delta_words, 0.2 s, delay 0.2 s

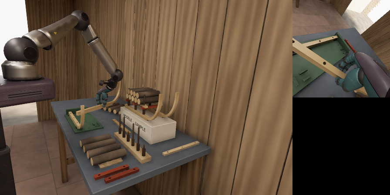R -275 349 1127, 0 100 0, -84 0 54, 12, tips 15 33 124, 24 60 125, 6 60 125, -10 42 56, -22 41 51. Base. Camera 465, 1 24 97, 100 -4 0

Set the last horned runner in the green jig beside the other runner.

R left 9 up 23 near 7 cw 19 close 12t503524490i498486495m500488494r500500500l500500500
